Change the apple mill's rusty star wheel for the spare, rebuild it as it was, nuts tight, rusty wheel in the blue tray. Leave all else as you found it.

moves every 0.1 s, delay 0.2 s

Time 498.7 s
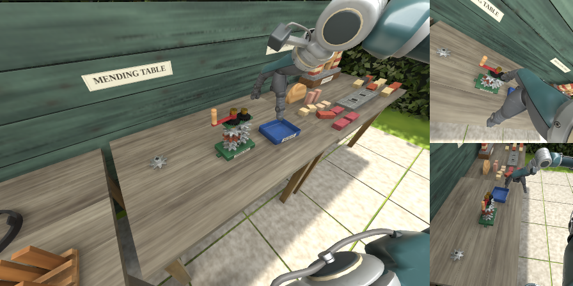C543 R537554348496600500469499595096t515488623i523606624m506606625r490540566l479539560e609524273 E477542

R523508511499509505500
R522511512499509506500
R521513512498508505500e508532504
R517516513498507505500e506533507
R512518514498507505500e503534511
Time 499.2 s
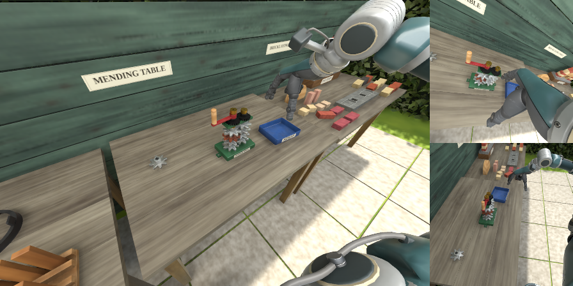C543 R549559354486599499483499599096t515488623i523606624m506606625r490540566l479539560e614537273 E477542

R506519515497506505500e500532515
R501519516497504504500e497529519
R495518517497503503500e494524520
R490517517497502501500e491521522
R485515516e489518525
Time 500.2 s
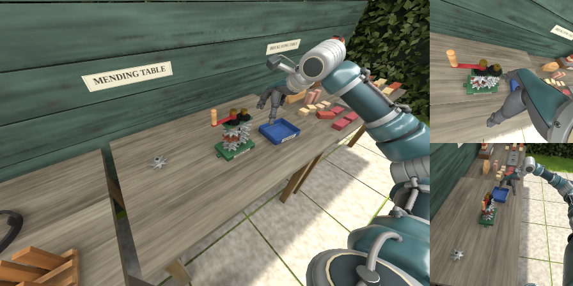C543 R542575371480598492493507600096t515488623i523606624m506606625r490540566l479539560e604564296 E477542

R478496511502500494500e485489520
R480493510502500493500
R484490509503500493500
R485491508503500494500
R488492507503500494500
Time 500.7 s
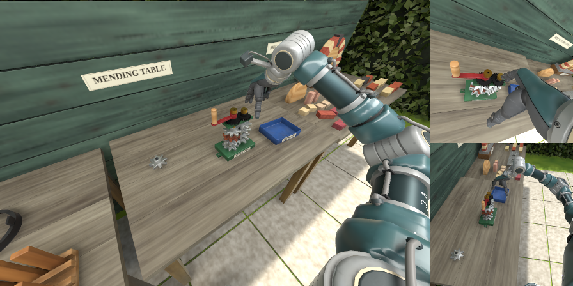C543 R532572377492600495493504600096t515488623i523606624m506606625r490540566l479539560e595560307 E477542

R490491504503500495500
R492492502503500496500
R495494501502501497500
R497496501
Re509477492
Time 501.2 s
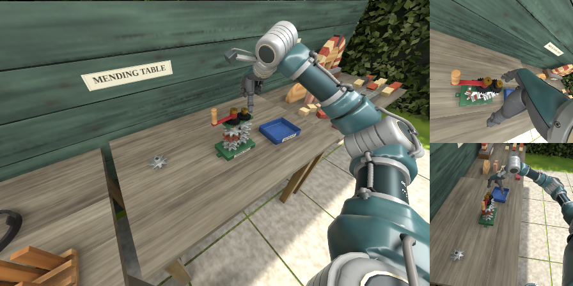C543 R528568381500600500494500600096t515488623i523606624m506606625r490540566l479539560e589559312 E477542

Re511477490
hold
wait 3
R499499497
hold
R499499497
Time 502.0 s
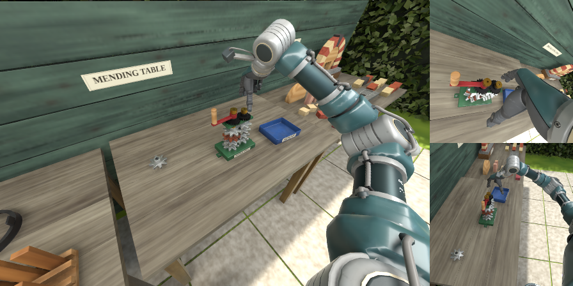C543 R528568381500600500494500600096t515488623i523606624m506606625r490540566l479539560e589558313 E477542

hold
hold
R496503503t500503501i500494501m500497500
R493507507t500508501i500489501m500492500
R491509510t500512501i501486501m500488500
R491509511t500512500i501488500m500488500
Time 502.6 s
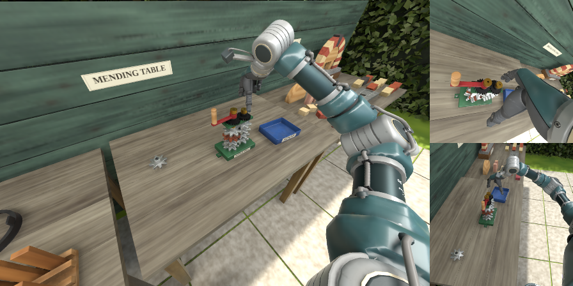C543 R527570382500600500494500600095t515491624i523599625m506603625r490540566l479539560e588559314 E477542

R491509511501499499500t500511500i500489500m500488500
R491509510t500512500i500489500m500488500
R491509510t500514500i500489500m500488500
R491509510t500511500i500495500m500489500
R492510509t500504500i500496500m500495500
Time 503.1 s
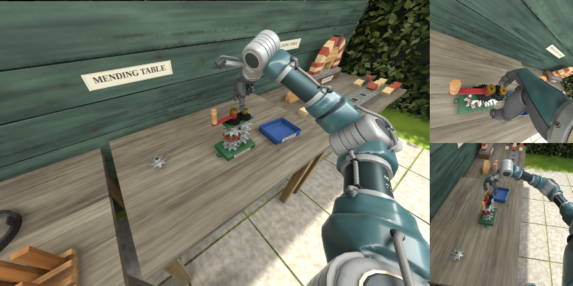C543 R523575388501600500493500600056t515511624i524580626m506583625r490540566l479539560e583561317 E477542

R493510507t500503500m500496500
R495509505t500502500i500497500r500500499l500500499
R496508503t501513498i499493499m500493498r500500497l500500498
R498507501t500502500i500499500m500498500r500500499l501500500
R499506500t500498500i500502500m500501500r500500501
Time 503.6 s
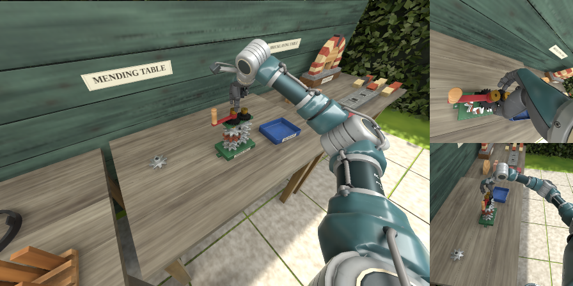C543 R520580392501600500493500600039t515520624i524574625m506575625r490540565l478539559e581563318 E477542

R499505499l500500501
R499504499
R499504498
R500504498
R500505498
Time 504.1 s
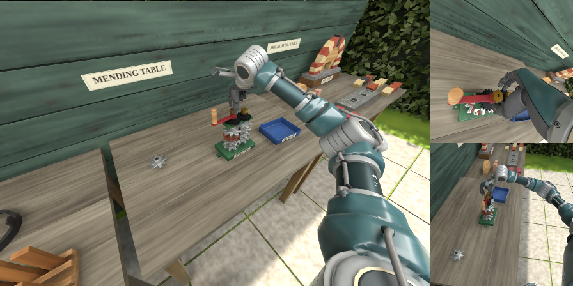C543 R520583393501600500493500600043t515518624i524576625m506576625r490540566l478539560e581564318 E477542

R499504499
R499502499
hold
hold
R499499498
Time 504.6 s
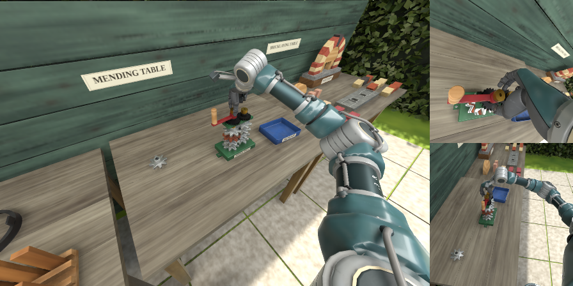C543 R520585393501600500493500600043t515518624i524576625m506576625r490540566l478539560e581565318 E477542

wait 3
Rt500506500i500494500m500495500
Rt500511500i500489500m500489500
Rt500512500i500488500m500489500
Rt500510500i500489500m500489500
Rt500501499i500498499m500499499
Rt502518494i498491497m500492496r500501498l501500498
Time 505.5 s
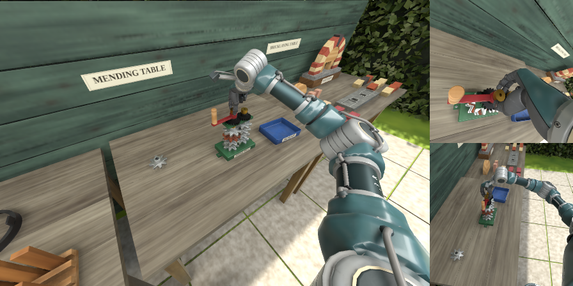C543 R520585393501600501493500600024t515527625i524566626m506567626r490540566l478539560e581564318 E477542

Rt504534485i497483493m499485492r500500497
Rt505540480i497478491m499480490r500500497l501500497
R499499498500493500500t505538481r500500497
R500499499500481500500t506540480i496476491m500479490r500500497l501500498
R500498499500472500500r500500497l501500498
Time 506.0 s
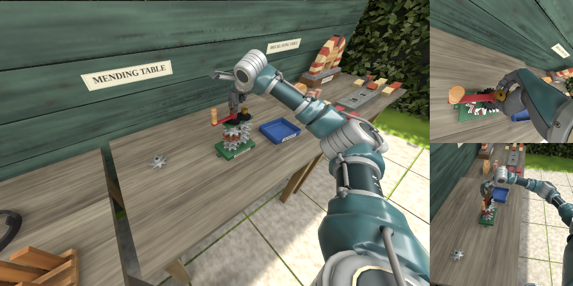C543 R520585392501600500490500599020t515530623i525565625m505566624r490540563l479539557e582565317 E477542

R499498499500468500500r500500497l500500498
R498499498500467500500e505498497
R498499498500467500500t498539480i496475490m501482492r500501497l500500498
R497499497500470500500
R497499497500475500500
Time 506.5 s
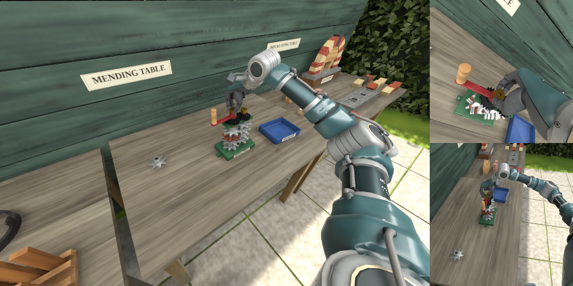C543 R520584393501600500441500581019t522531623i523566625m504563624r490540559l479539554e584564315 E477542

R498499497500482500500t496539480m501482491r500501498l500501499
hold
hold
Rt498539480i499475490r499502499l500501499
R498499498
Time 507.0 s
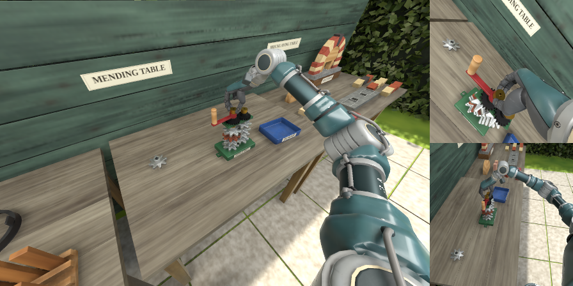C543 R520584393501600501422500563020t518530624i522566625m504564625r490541556l478540552e583565316 E477542

hold
Rt502540480i496479492m500480490
hold
hold
Rt503522493i497491497m501489496
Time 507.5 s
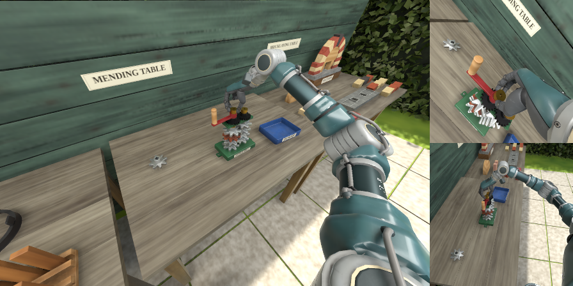C543 R519584393501600500422500563019t511530623i526562625m505565625r490543556l478541551e583565317 E477542

R499498499t501500500i500501500m501500500
Rt501499500i500502500m500501500
R499498499t500499500i500502500m500501500
R495499502i500502500m500502500
R491499507t500499499i500503500m500503500
R492500516t502494499i499508500m500508500r500498504l500499501
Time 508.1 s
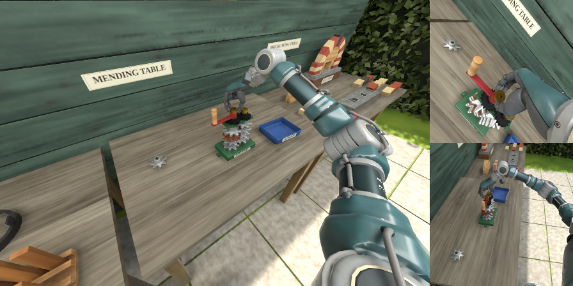C543 R519584393501600500422500563026t511524624i526565625m505567625r490543556l478541551e582565317 E477542

R494500523499501500500t503492499i499512500m500512500r500499504l501498505
R488500522500502500500t503497499i498510500m501508500r500498507
R479499513500502500500t503501500
R475498497t504505500r500501503l500500502
R478498483500502500500t507507501r500500502l500500502
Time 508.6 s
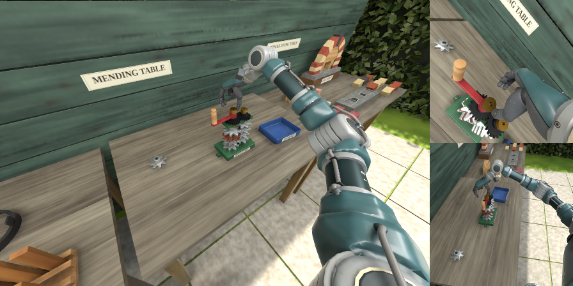C543 R514584402501600500423501564055t510508623i524577625m506579625r490541562l479539556e572564323 E477542

R490499474t513507501r500500502
R504499472500503500500t518501502l501500502
R520500483t513495502r500500501
R526500499500503501500t503496501r500499501
R519501514t497498500l500500501
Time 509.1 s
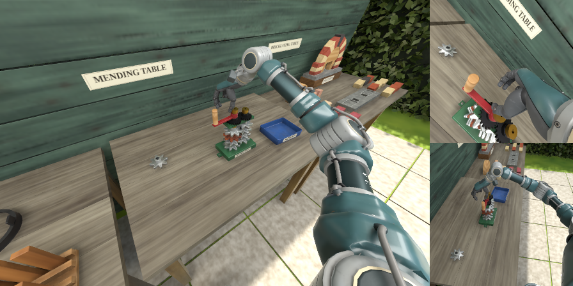C543 R513584394501600500425501566045t520518624i524578625m506579625r490541565l479539559e579565320 E477542

R506500522500502500500t493499500
R491500522500502499500t491502500
R479500515t492508500e479494511
R474499499500501500500t497510500
R477497485501502500500t502510500
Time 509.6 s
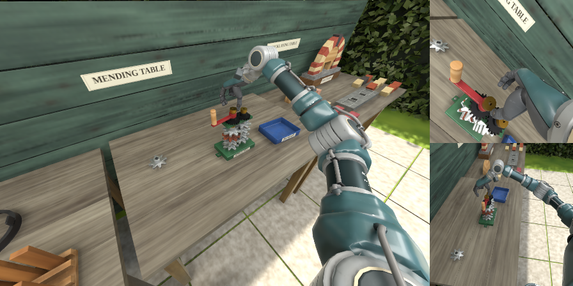C543 R515584403501600499427501569054t510509624i524578625m506579625r490540566l478539560e573564323 E477542

R490498474t507506500
R505499473500502500500t509500500
R519500483t508495501
R525501497500502500500t504492501
R521501512500502500500t500490501
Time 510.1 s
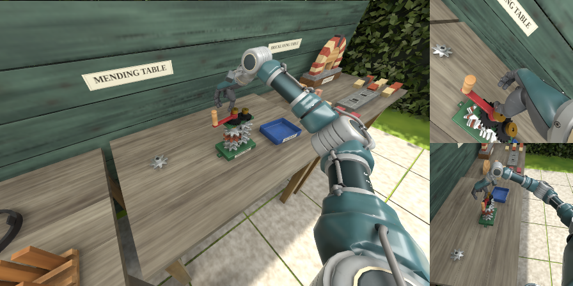C543 R513584395500600500429500570038t518525623i524578625m506579625r490540566l478539560e579565320 E477542

R511501522500502500500t494490501
R496501524500502500500t492496500
R481500517t490505500
R473499501501501499500t494509500
R474498486501502500500t500511500
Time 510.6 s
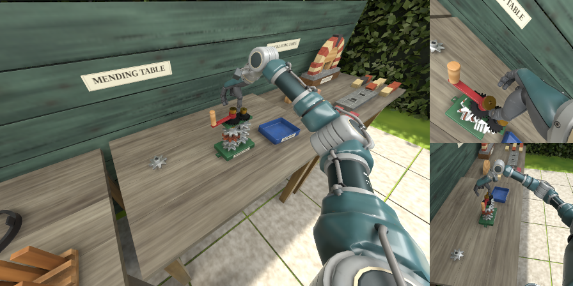C543 R515584403500600499431501573058t513505624i524578625m506579625r490540566l478539560e573564322 E477542

R487497475t506510501
R500497471500502501500t515506502
R515498479500503500500t514495502
R526500494t509490501
R523500511499502500500t504490501
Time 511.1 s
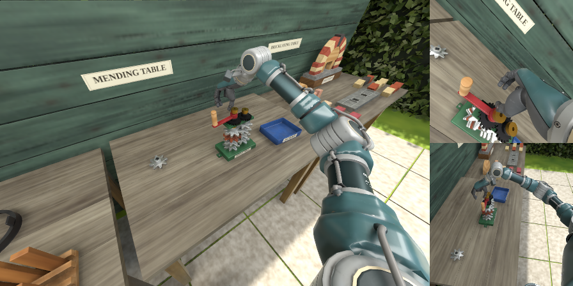C543 R513584395500600500433500574038t516525624i524578625m506579625r490540566l478539560e579565319 E477542

R513501522499502499500t497491501e490496506
R497501524500502499500t495496501e482494511
R482500518501502500500t493505500
R473499503t494511500
R473499488501502500500t499516500
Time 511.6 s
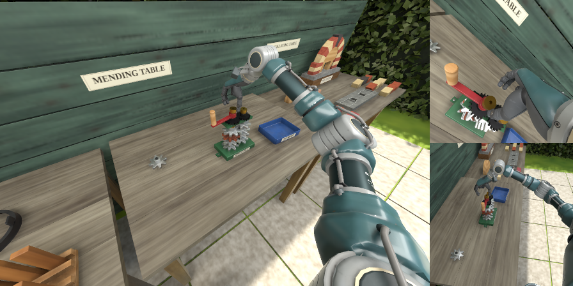C543 R516583403501600499436501577061t515502624i524578625m506579625r490540566l478539560e574563322 E477542

R483498476t507515500
R498499471500502500500t514506501
R516499479500503500500t512497501
R526500493t507494501
R522501510499502500500t502493501
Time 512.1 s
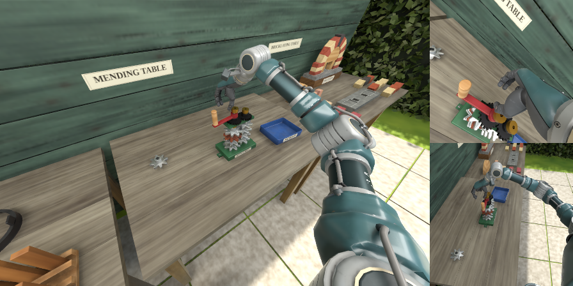C543 R513583395501600500438500578039t518524624i524578625m506579625r490540566l478539560e579564320 E477542

R513501521499502500500t496493501
R498501524500502500500t491498500
R484501520t489507500
R474500505501501500500t494513500
R473499488501502500500t500512500
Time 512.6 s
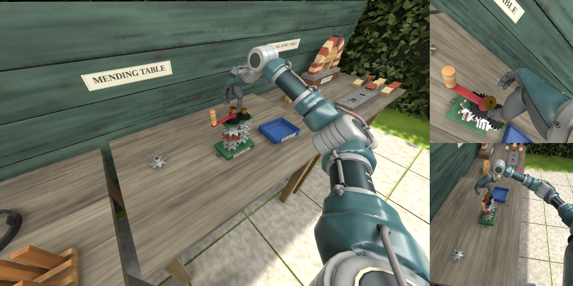C543 R516583404500600499440501580056t513507624i524578625m506579625r490540566l478539560e574563322 E477542

R485499475t506507500
R501499472500502499500t506500501e519499490
R518499481500502500500t504498500e522498488
R524499491500502500500t502497500
R521501494500502500500t499495500
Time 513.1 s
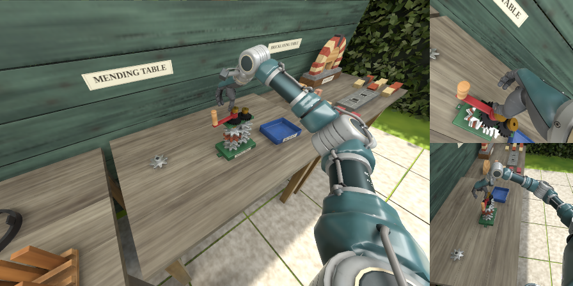C543 R513583396501600500442500582042t518521624i524578625m506579625r490540566l478539560e579563320 E477542

R513501492500502500500t496498500
R505500491t497498500
hold
hold
hold
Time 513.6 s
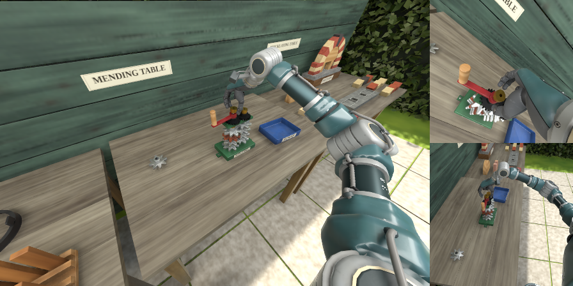C543 R519583393500600500444500583047t515516624i524578625m506579625r490540566l478539560e584564316 E477542

R495499506
R492498512
R496499518
R503499520
R497499520t500506500
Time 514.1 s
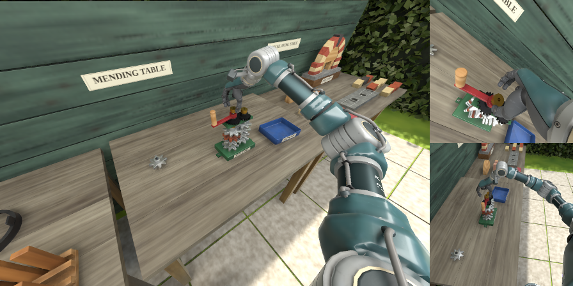C543 R518583397501600499444501583053t515510624i524578625m506579625r490540566l478539560e580564319 E477542

R484499516t502508500
R475499503t503508500
R475499489t505505501
R487499476t506499501
R503500473t504497501
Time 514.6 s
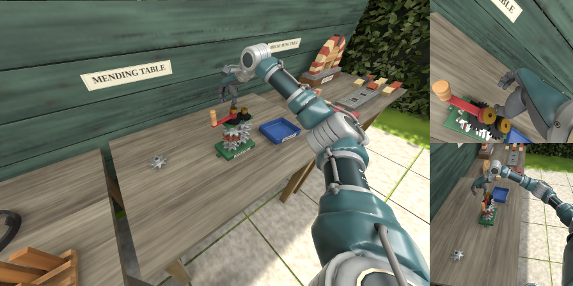C543 R512583402501600499444501583043t514520624i524578625m506579625r490540566l478539560e573563322 E477542

R517500482t501496500
R522500492t499496500
R519500493t497497500
R513500490t495500500
R505500491
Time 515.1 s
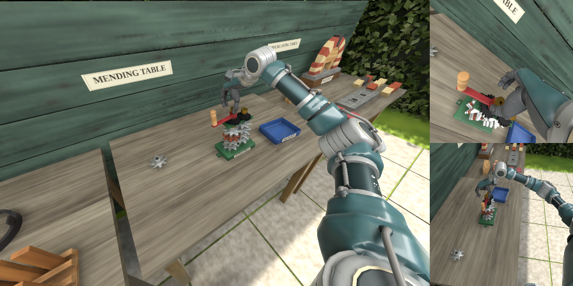C543 R518583395500600500445500583048t517515625i524578625m506579625r490540566l478539560e582564317 E477542

hold
Rt500501500
hold
Rt500503500i500498501m500497500
Rt500508500i500492501m500492500
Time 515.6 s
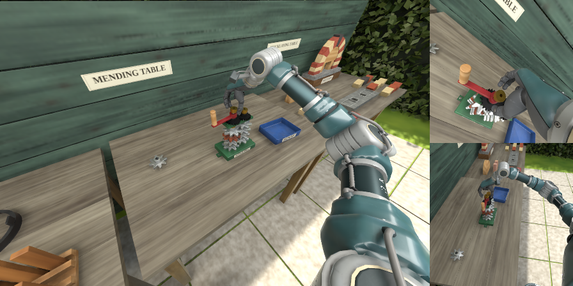C543 R519583393500600500444500583048t515515625i524578625m506579625r490540566l478539560e584565316 E477542

Rt500512500i500488500m500488500
Rt500512500i500487500m500488500
Rt500505500i499493500m500495500
Ri499499500
Rt501508497i499497498m500497498r500500499l500500499
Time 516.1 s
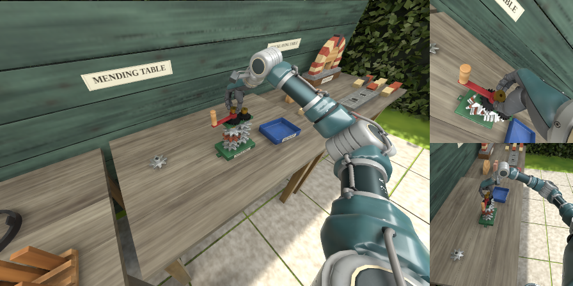C543 R519583393500600500444500583025t515526625i524565626m506567626r490540566l478539560e584565316 E477542

Rt502516495i499494497m500493497r500500497l501500497
R500498498t502519494i499491497m500491496
R500489498t501512497i499495499m500494498r500500497l501501497
R498479498r500500497l501501498
R494466495t500511497l500500498e493485506
